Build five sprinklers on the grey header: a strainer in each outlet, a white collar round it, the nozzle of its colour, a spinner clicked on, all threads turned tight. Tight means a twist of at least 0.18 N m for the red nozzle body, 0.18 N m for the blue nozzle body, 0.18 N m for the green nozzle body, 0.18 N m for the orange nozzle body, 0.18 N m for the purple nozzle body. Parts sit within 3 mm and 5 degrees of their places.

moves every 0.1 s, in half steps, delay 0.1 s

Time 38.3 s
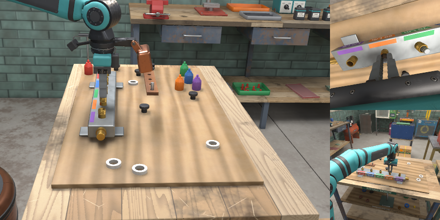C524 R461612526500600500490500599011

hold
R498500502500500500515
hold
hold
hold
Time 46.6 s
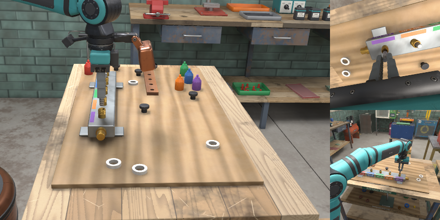C524 R463603504500600500490500599011

R497502504
R497506504
R499510504
R500510502
R498512502
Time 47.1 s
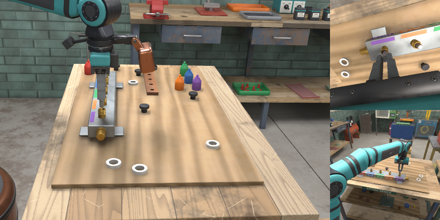C524 R463605504500600500490500599011

R498510502
R498510502
R498510502
R498514502
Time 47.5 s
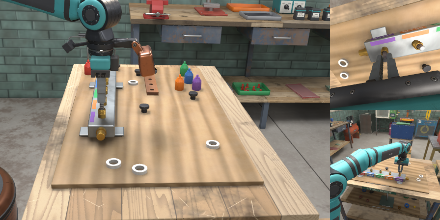C524 R463608504500600500490500599011

R498512502
R498512502
R498510502
R498510502
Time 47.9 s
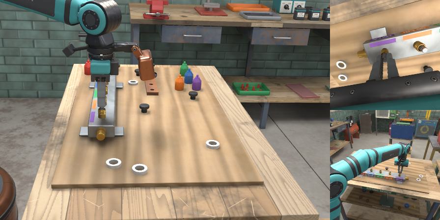C524 R463610504500600500490500599011

R498510502
hold
hold
hold
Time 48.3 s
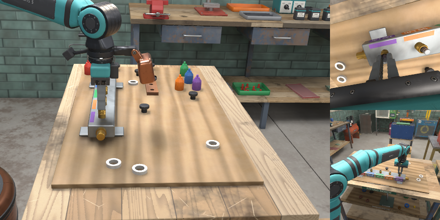C524 R463612504500600500490500599011

R500496502500500500515
hold
hold
R498498502
hold
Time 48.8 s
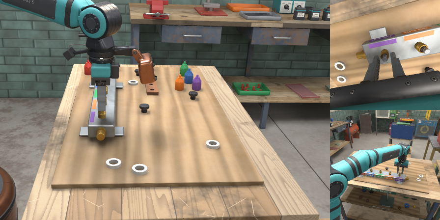C524 R463612504500600500490500599026

R498484502
R498466500
R506444487
R516430470
R533440441
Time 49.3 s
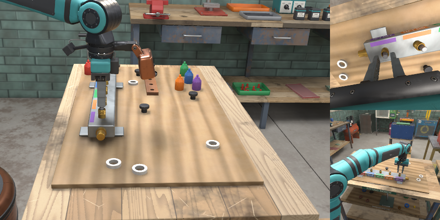C524 R464606503500600500490500599026

R546462417500500500523
R555490398
R558512393
R556528392
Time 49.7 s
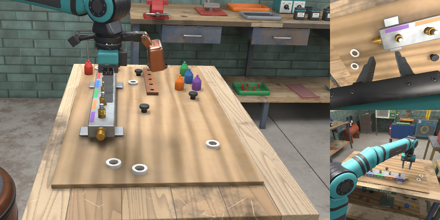C524 R471600491500600501490499599049

R555540396
R553548398
R552556404
R546560413
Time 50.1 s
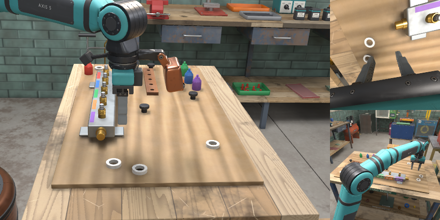C524 R482608470500600501490499599049

R540562424
R530556445
R519550463
R509538481
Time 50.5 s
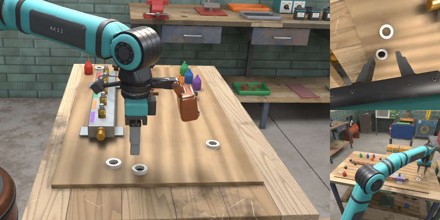C524 R489618457500600501490499599049

R503524494
hold
hold
R498498502
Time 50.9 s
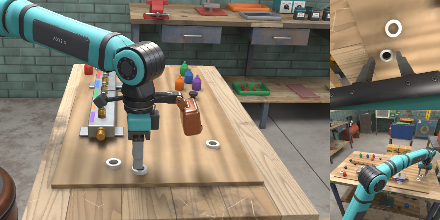C524 R490623455500600501490499599049

hold
hold
R501506504
R505516507
R507526507
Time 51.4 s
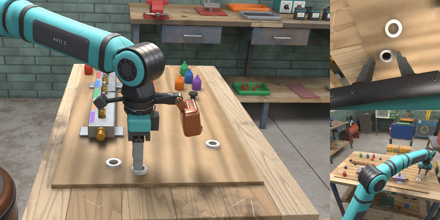C524 R490624455500600500490500599049

R505526507
R501520504
R500512502
hold
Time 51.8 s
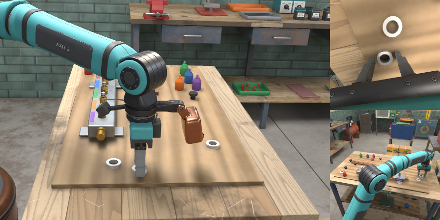C524 R492629456500600500490500599049

hold
R498496502498500500478
hold
hold
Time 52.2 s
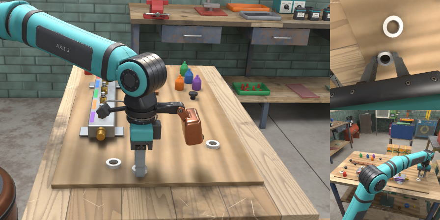C524 R492630456500600500490500599034

hold
R497494504
R495482505
R492466513500500500504
R482448529
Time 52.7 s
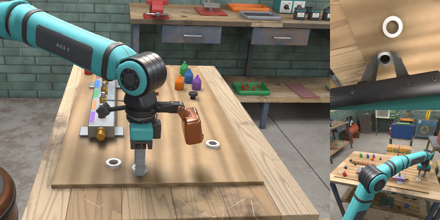C524 R491628456500600500490500599034

R471438550
R459434570
R450436582
R447440590
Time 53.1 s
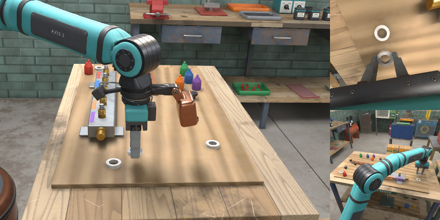C524 R487620463500600500490500599034

R444444594
R442448593
R442452595
R442458597
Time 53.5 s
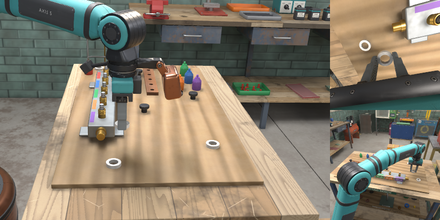C524 R478610479500600499490501599034

R441464599
R444474594
R450486582
R463504560
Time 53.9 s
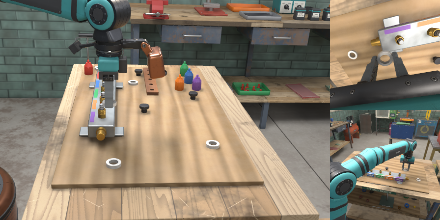C524 R468604496500600499490501599034

R474518540
R488522520
R494518509
hold
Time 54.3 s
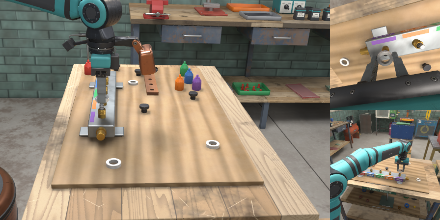C524 R463607504500600500490500599034

hold
hold
R498498502
R498502502
R496506501
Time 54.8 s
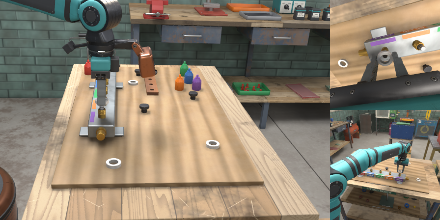C524 R463608504500600500490500599034

R496510501
R498510502
R498512502
R500512502
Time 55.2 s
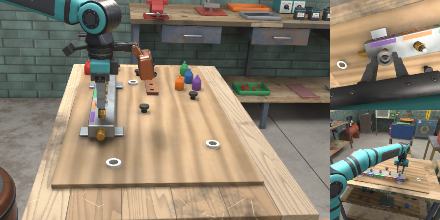C524 R463610504500600500490500599034

R498512502
R498510502
R498510502
R498510502
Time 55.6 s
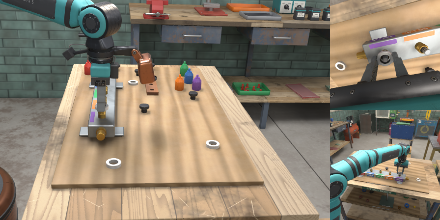C524 R463612504500600500490500599034

R498512502
R498512502
R498512502
R500510502
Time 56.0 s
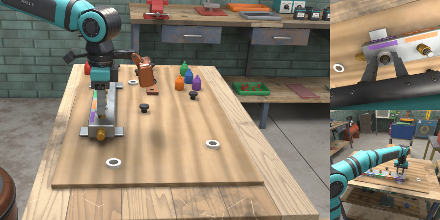C524 R463615504500600500490500599034

R500510502
R498510502
R498510502
R498506502
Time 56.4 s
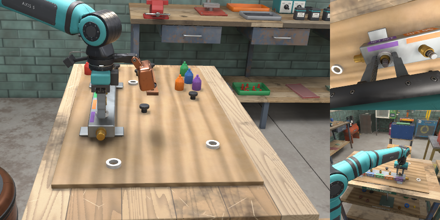C524 R463617504500600500490500599034

hold
hold
R498498502500500500515
hold
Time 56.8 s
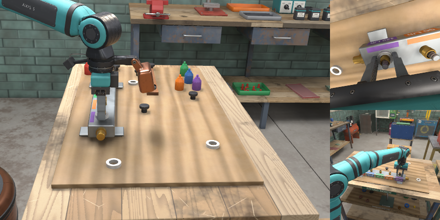C524 R463618504500600500490500599034

hold
hold
hold
R498484502
R498466502
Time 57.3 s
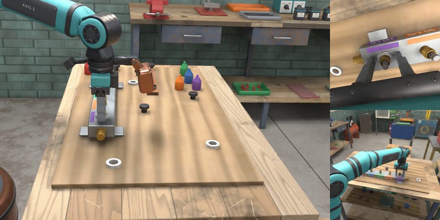C524 R463618504500600500490500599049

R500440500
R501416494
R506398477
R512394455
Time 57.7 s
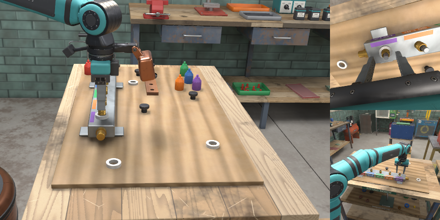C524 R463608503500600500490500599049

R521418427
R528460401
R531506388
R531542388
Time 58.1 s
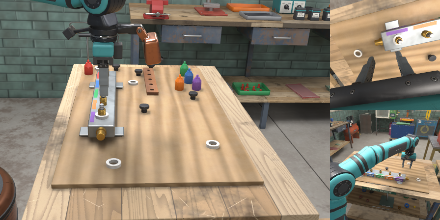C524 R467595490500600500490500599049

R529566396
R528580403
R524584415
R519582428
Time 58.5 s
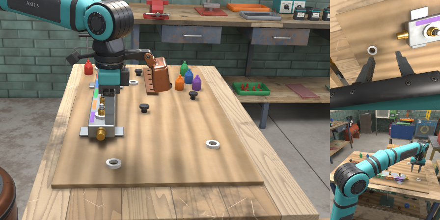C524 R473607471500600500490500599049

R514572448
R508562465
R505546483
R501528492
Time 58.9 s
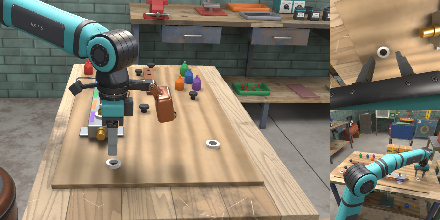C524 R476622462500600500490500599049

R500514498
hold
hold
hold
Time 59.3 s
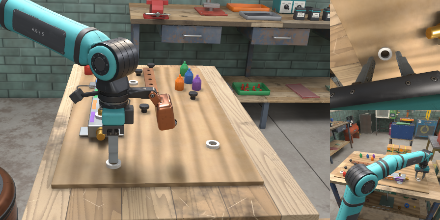C524 R476624461500600500490500599049

R497500504
R497516504
R497530504
R498532502
R498522502
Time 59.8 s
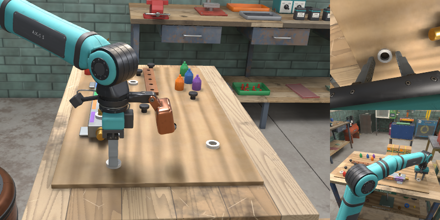C524 R476628461500600500490500599049

hold
hold
R500498502
R500498502500500500478
hold
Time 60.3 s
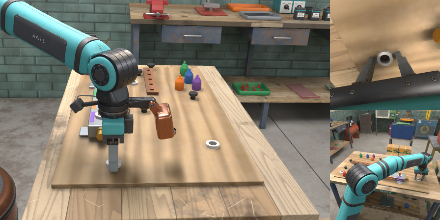C524 R476630461500600500490500599049

hold
R498496502
R498488502
R497472504
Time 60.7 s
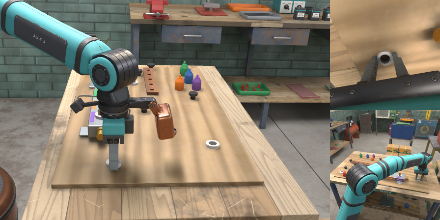C524 R476630461500600500490500599034

R495450515
R490432533
R486422556
R480424578
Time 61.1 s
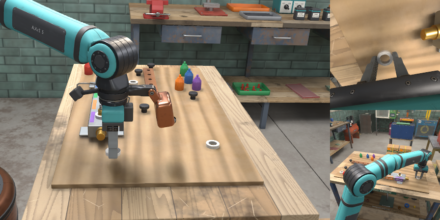C524 R475621464500600500490500599034

R477430595
R473440605
R474448611
R471456613
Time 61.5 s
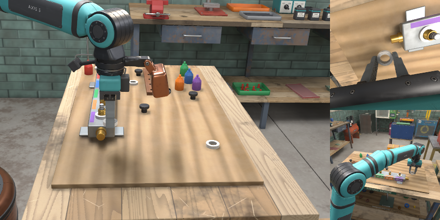C524 R471610481500600500490500599034

R471462615
R471468617
R471474617
R470480619
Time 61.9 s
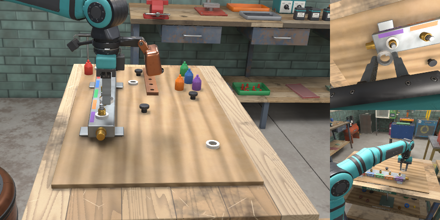C524 R467604501500600499490500599034

R471490615
R475498605
R479510584
R485524558
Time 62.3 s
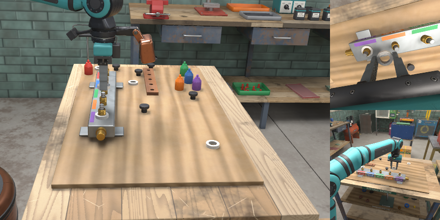C524 R462603520500600499490501599034

R490526535
R495522515
R497512506
hold
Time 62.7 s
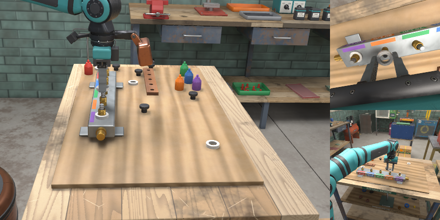C524 R461607526500600500490500599034

hold
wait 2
R500502502
R500508502
R500512502
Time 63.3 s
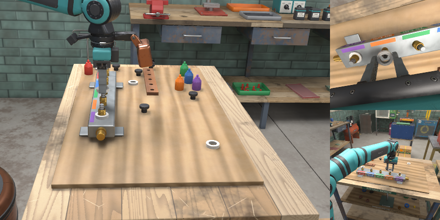C524 R461608526500600500490500599034

R498512502
R498510502
R498510502
R498512502
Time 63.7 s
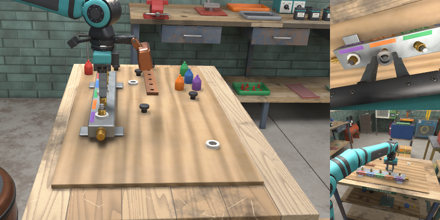C524 R461610526500600500490500599034

R498512502
R498512500
R498510500
R498512502
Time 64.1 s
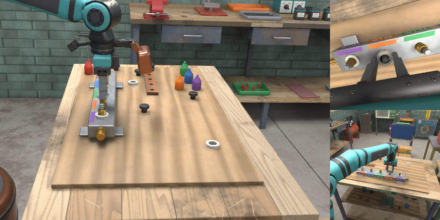C524 R461613526500600500490500599034

R498512502
R498512502
R500510502
R500510502
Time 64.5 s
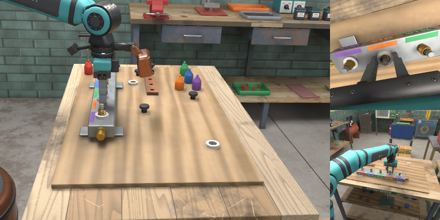C524 R461615526500600500490500599034

R498512502
R498510502
R498506502
hold
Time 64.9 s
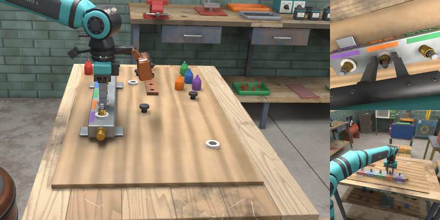C524 R461618526500600500490500599034

hold
R498498502500500498514
hold
hold
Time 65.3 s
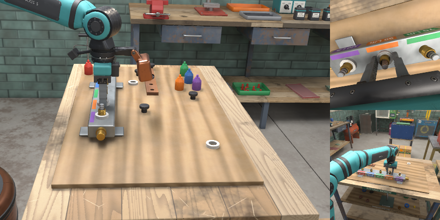C524 R461618526500600500490500599045

hold
hold
R498486500
R500468500
R504440499
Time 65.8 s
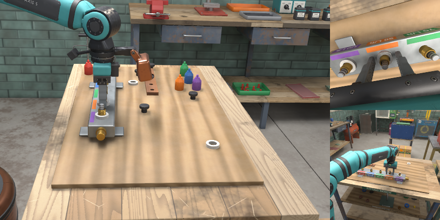C524 R461617526500600500490500599048

R511416496
R529404487
R551402477
R578418463
